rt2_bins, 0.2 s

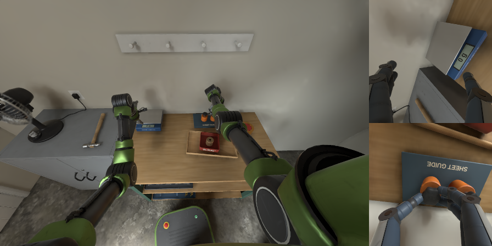R 750 -420 97, 0 0 -100, -3 100 0, 26, tips 0 -22 144, 12 21 146, -12 21 146. L 762 158 217, 74 -6 -67, -67 -11 -74, 126, tips 0 75 145, 12 -74 147, -12 -74 147. Base. Camera 111 -18 818, 63 -14 -77, -22 -98 0

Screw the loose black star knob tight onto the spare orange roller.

0 128 128 128 128 128 128 232 128 121 133 128 133 131 128 133 131 128 128 128 128 128 128 0 128 128 128 128 128 128 128 128 128 128 128 128
